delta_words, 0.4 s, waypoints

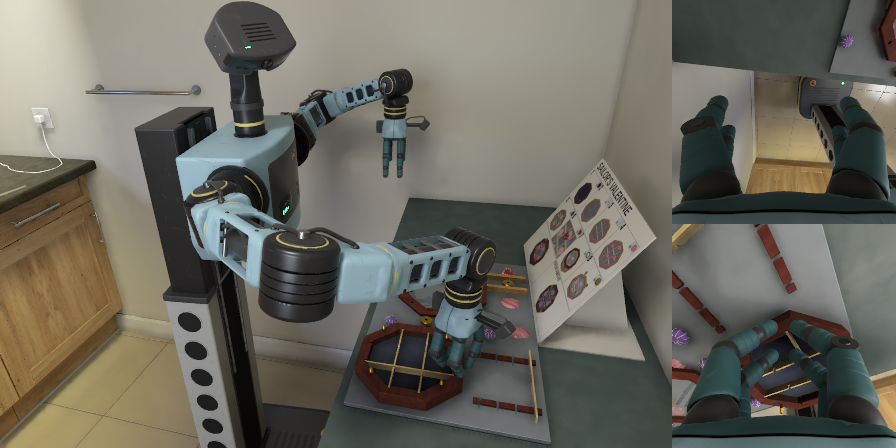R 186 597 643, -1 100 0, -70 -1 -72, 12, tips 19 -14 131, 19 14 131, -19 14 131, -19 -14 131. L 143 441 1249, 0 100 0, -18 0 -98, 112, tips 19 66 131, 19 -66 131, -19 -66 131, -19 66 131. Base. Camera 662, -2 44 90, 100 4 0

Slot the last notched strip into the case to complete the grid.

R right 100 near 20 tipnear 1 cw 47 open 1t500500500i500500500m500500500r500500500 L right 0 B500500500
